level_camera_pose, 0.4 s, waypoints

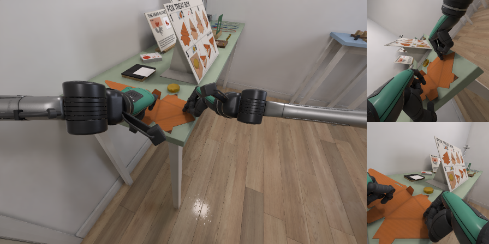R 16 305 368, -58 79 17, -8 -26 96, 0, tips 21 44 80, 17 50 125, 6 44 75, -10 40 66, -22 39 60. L -107 289 308, -15 93 33, -40 25 -88, 29, tips 16 -16 107, 16 -78 108, 6 -44 74, -10 -40 66, -21 -39 60. Base. Camera 317, 2 70 71, 100 -2 0
R504576342442579517492474596000t500500500i500500500m500500500r500500500l500500500 L473572327485593533460525412029t500500500i500500500m500500500r500500500l500500500 B500500500

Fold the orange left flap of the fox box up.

R504577342442580516492474596000i498505501m500500499r500500501l501499500 L473577330485593533460525412029
